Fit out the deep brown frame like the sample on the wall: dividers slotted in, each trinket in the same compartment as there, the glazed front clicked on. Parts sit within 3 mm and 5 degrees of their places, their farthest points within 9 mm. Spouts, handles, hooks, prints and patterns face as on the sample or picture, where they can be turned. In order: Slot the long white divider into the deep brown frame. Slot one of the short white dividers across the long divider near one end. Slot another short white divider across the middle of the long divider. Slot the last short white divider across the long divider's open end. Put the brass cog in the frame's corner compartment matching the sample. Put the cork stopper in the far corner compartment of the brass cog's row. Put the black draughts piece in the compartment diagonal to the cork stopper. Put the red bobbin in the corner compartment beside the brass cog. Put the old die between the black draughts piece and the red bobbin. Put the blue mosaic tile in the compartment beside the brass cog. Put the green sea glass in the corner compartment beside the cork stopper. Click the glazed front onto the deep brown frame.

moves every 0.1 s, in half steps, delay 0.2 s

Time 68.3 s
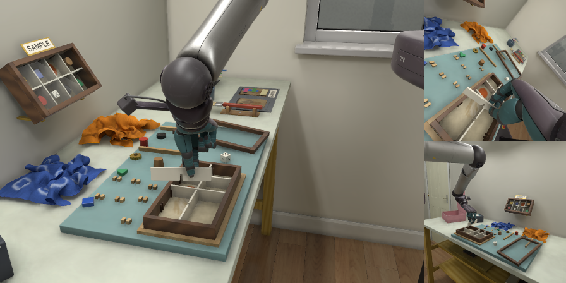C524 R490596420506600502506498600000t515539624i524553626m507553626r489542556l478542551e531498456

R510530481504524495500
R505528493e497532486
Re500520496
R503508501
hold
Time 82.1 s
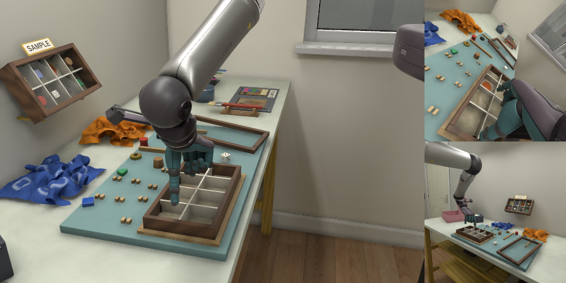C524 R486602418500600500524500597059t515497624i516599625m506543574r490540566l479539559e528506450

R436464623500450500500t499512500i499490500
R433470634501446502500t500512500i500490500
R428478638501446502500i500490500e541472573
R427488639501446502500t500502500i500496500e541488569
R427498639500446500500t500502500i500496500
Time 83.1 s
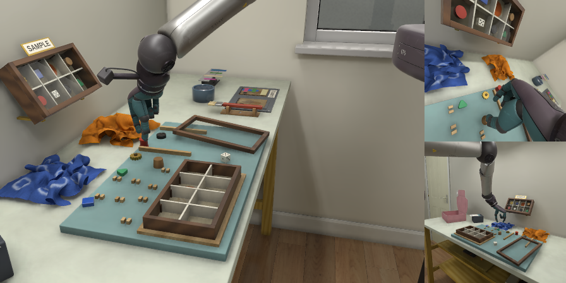C524 R456596471501600500452500587016t515525624i516568625m506543573r490540564l478539558e541497474

R483552535
R493540513501492502500i500501500
R500522500
hold
hold
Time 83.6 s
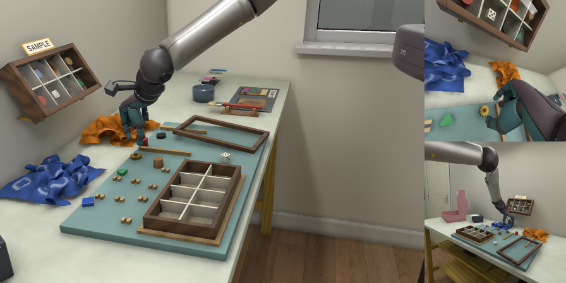C524 R449607483501600500436500577024t515520624i515574626m506543574r490540566l478540559e543506477

hold
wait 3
R502510499
R502522499
R502536499
R500542500498502501500
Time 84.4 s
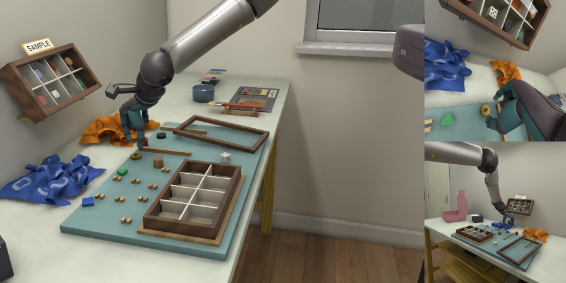C524 R449608483500600500436500577024t515520624i515574626m506543574r490540566l478540559e542507477

R500536500
R502528499
hold
hold
hold
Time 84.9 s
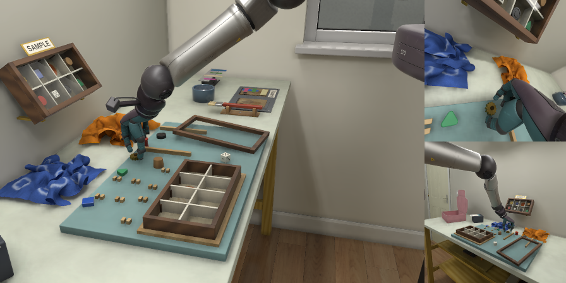C524 R449616483500600499437501578024t515520624i515574626m506543574r490540566l478540559e541514474

hold
Rt500504501i500495500
hold
R503498501t500505500i500495500
Rt500506500i500494500
Rt500505500i500494500
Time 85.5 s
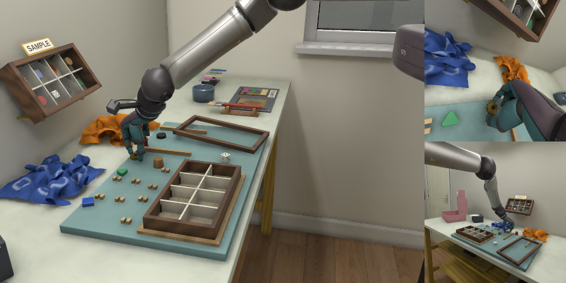C524 R449617483500600499437501578019t515523625i515570626m506543574r490540566l478540559e541514474

R502498499t500501500i500498500
Rt500505498i500495498m500500499r500500499
Rt500508498i501492498m500500497r500500497l501500497
R502494499
R502488499t500508498i501492498m500500497r500500497e502500503
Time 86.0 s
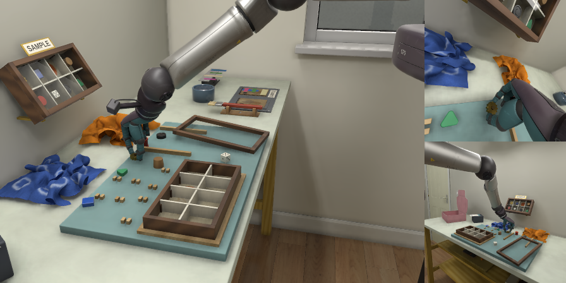C524 R449617483500600499437501578015t515525624i515567625m506543574r490540565l478540559e541514474

R502474499m500500497r500500497l500500498e505490509
R502462499m500500497l500500498
R509446483m500500497r500500497l500501498
R523438451m500500497l500501498
R535436414500502500500t500498502i499502502m500500506r500500506l500499505
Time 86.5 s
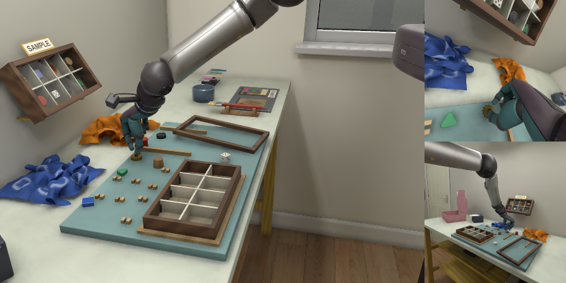C524 R449612483500600499437500578005t515532623i516560624m506543568r490540561l479540555e542512475

R547448387500504500500t500499502i499502502
R553464370500506500500t500501501i500499501e489458484
R556478363t500504500i501495500
R548486381500504500500t500505500i501495500
R529492429t500504500i500495500
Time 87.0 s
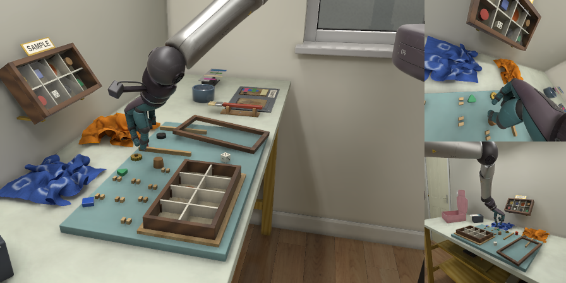C524 R458601462499600500439500579004t515533624i516560625m506543574r490540566l478539559e542499476

Rt500504500i500495500
Rt500504500i501495500
Rt500504500i501496500
R500496504t500492500i499507500
R496492518t500480500i498521500
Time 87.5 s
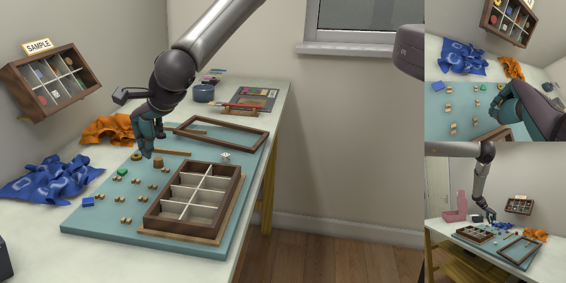C524 R463600450499600500440500580000t515539624i517553626m506543574r490540566l478539559e540496472

R487488542500498500500i498521500
R472486577500496500500i499514499
R461490607500496500500
R455502621500494500500e516524525
R457518616e514544522
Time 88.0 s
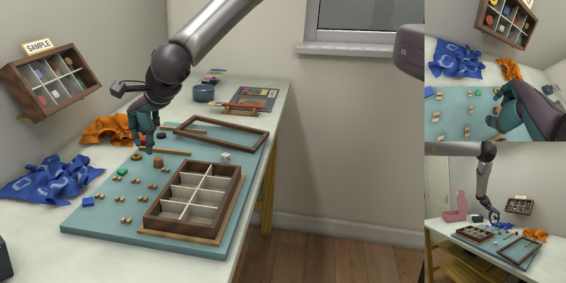C524 R459598459500600500439500579024t515520624i515574626m506543574r490540566l478539559e541496474

R468536594500496500500e503554510
R477544566501496502500
R490540535
R496528514
R500514504
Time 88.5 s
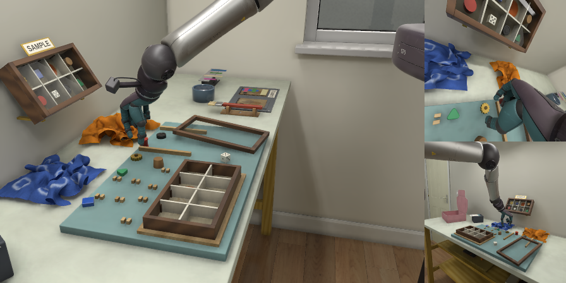C524 R451605480500600499436501577025t515519624i515574625m506543574r490540566l478539559e543504478

hold
R502500499
hold
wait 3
R502510499500502500500
R503522501502504499500
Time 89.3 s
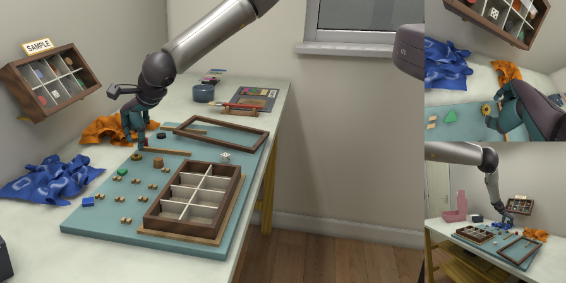C524 R450608481500600500436500577025t515519624i515574625m506543574r490540566l478539559e543507477

R501536502502508499500
R501542502500508500500
R500538500500508500500
R503528501
hold
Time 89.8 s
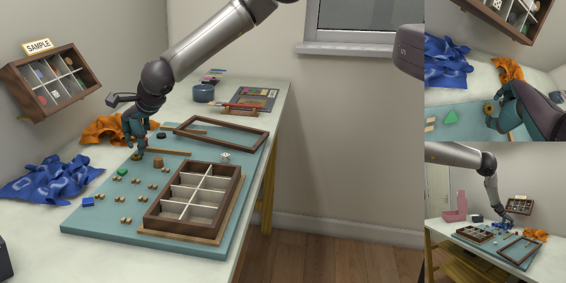C524 R450613482500600500439500579025t515519624i515574625m506543574r490540566l478539559e541511475

R502504499
hold
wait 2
Rt500506500i500496500
hold
Rt500506500i500496500
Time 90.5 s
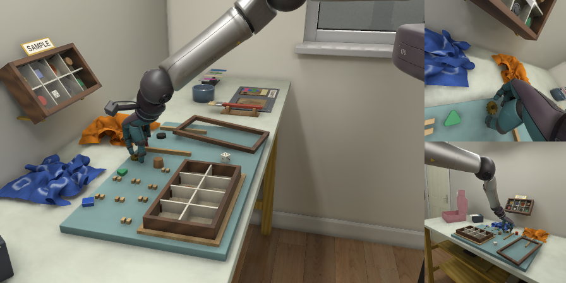C524 R450617482500600500440500580025t515519624i515574625m506543574r490540566l478539559e541514473

Rt500505500i500496500
Rt500505500i500496500
Rt500505500i500495500
Rt500503499i500498500
Rt500507498i501494499m500500498r500500498l501500499
R503496501t500508498i501493498m500500497r500500497l501500497
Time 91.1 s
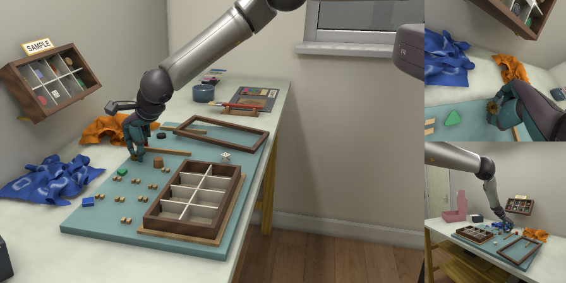C524 R450617482500600500440500580015t515526625i515569626m506543574r490540566l478539559e541514473

R502488499t500509498i501492498m500500497r500500497
R502476499m500500497r500500497l501500497
R502460499m500500497r500500497
R511448482m500500497r500500497l500500498
R521436452500502500500
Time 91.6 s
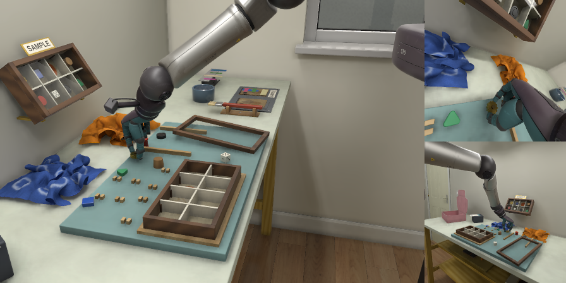C524 R450615482500600500440500580014t515527624i515568625m507543570r490540562l479539556e541513474

R534436417m500500497r500501498l500501498
R545448388e499448498
R552464372499502498500e493460488
R555476364t501508498m500501499r499501499l500501499
R555484364500502500500
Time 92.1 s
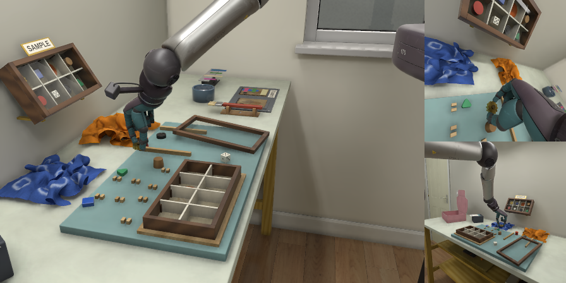C524 R456603467500600500441500581014t515527624i515568625m507544565r491541559l479540553e541501475

R556490361500502500500
R556498361r500501499e471496452
R556502361e467508445
R554510367499502498500e467516441
R552518375e465522433
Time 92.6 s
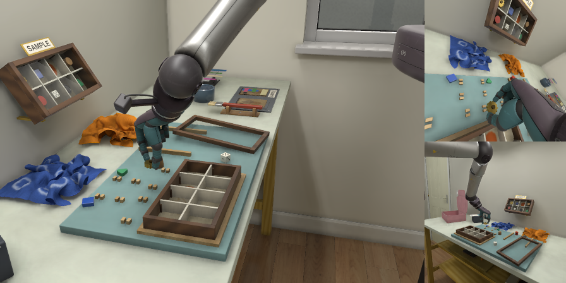C524 R468600437500600500443500582015t515527624i515568625m507544565r490542558l479541552e537495468

R545530395500502500500e469530437
R535538419e476540449
R524544448e483540461
R513542474
R507538492
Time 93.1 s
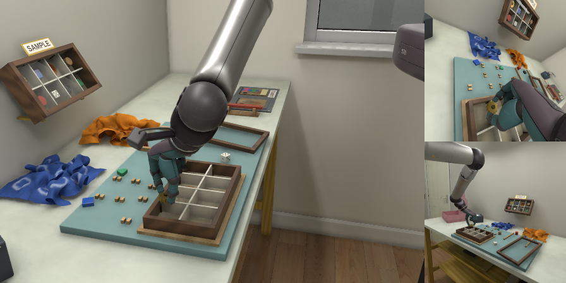C524 R478606413500600500443500583015t515527624i515568625m507544565r490542558l479541552e530501454

R502530499
R501522502
hold
hold
hold
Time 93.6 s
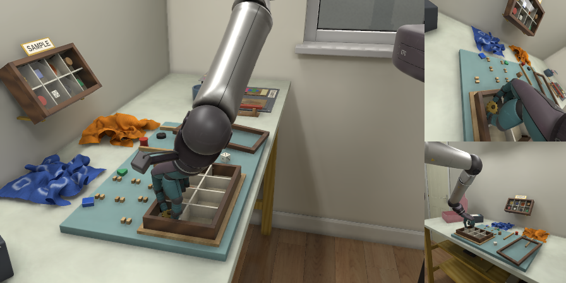C524 R479614410500600500443500582015t515527624i515568625m507544565r490542558l479541552e529507450

hold
hold
Rt500504499i500496499
Rt500501500i501500500
Rt500498500i500502500
Ri500503500
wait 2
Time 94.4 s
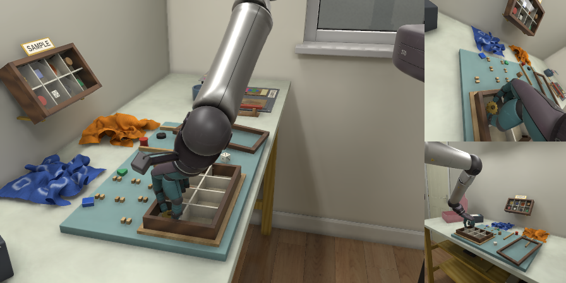C524 R479614410500600500444500583017t515525625i515568625m507544565r490542558l479541552e529507450

hold
Ri500504501
hold
Ri500505500
hold
Ri500505500
R501496502
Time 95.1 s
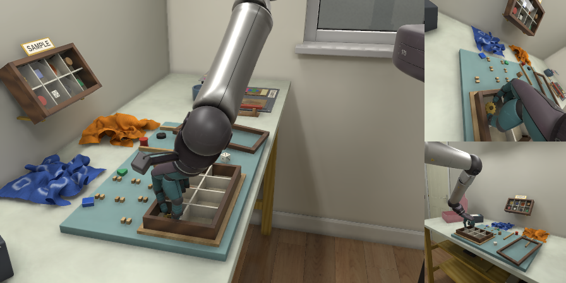C524 R479614410500600500443500583017t515525624i515569625m507544565r490542558l479541552e529507450

R499488503i500506501
R499474503
R499456503i500505501
R499442519i500502500
R495434549t500499500i500497500m500499503r500500502l500500502e519454547
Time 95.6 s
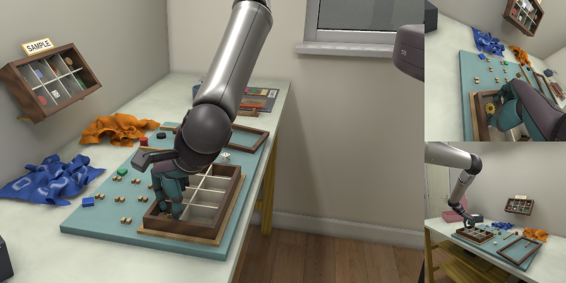C524 R479612410500600500443500583019t515525624i515573625m507544565r490542558l479541552e529506451

R486438586500498500500i500496500m500500506r500500504l500500503
R479452615500496500500m500499507r500499504l500499503
R476468633500494500500m500500505r500500503l500500503
R473480641500494500500r500500502l500500502e548476578
R473490641500494500500m500500502r500500502l500500502e547490572
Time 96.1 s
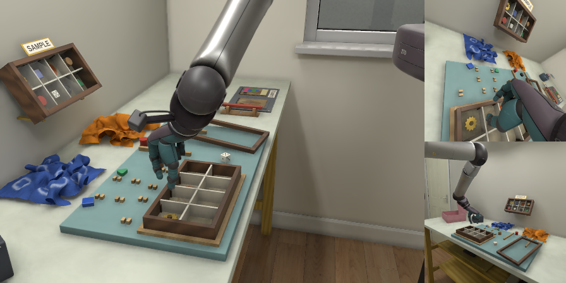C524 R476599423500600500443500582019t515524624i515571626m507544570r490542561l478541555e533495461

R472500644500494500500r500500502
R474510638
R475518628500496500500r500499501l501499501
R481528605500496500500r500499501e526522534
R487538579501496502500r500499501e514532522
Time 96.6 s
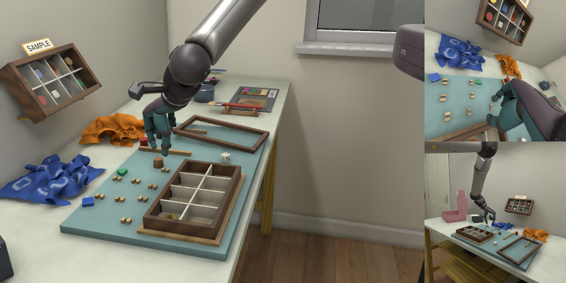C524 R469598454501600500439500579018t515524624i515571626m507543574r490542564l478540558e544492477

R493540550l500499501e507534512
R498536522r500500501e503530505
R501524506e497522499
hold
hold
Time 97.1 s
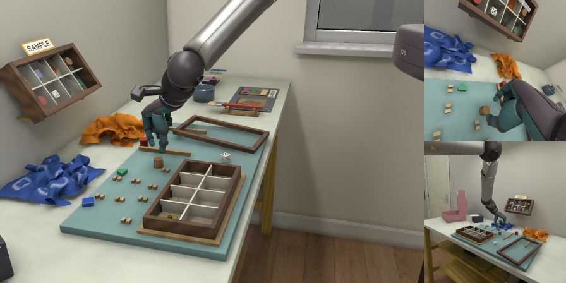C524 R466606471500600500437500578018t515524624i515571626m507543574r490540566l478539559e547498482

hold
hold
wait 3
R502516499500496500500t500499500
R502532499498494501500
R502542499498492501500t500499500
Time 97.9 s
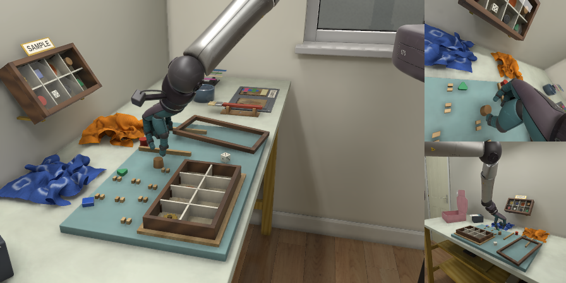C524 R466608471500600500437500578018t515524624i515571626m507543574r490540566l478539560e547499481

R501536502500494500500
R503522501
hold
R502500499
hold
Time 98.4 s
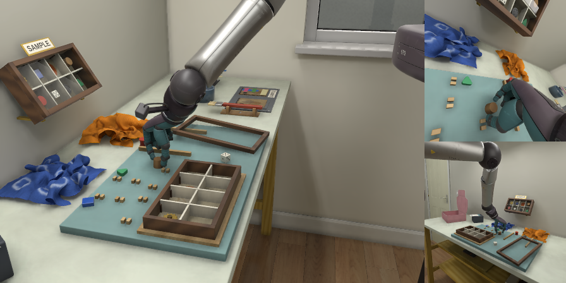C524 R466615471500600500434500575020t515523624i515571626m507543574r490540566l478539560e546504481

hold
Rt500504500i500493499
hold
Rt500505500i500494500
Rt500505500i500496500
Rt500504500i500496500
Rt500501500i500498500
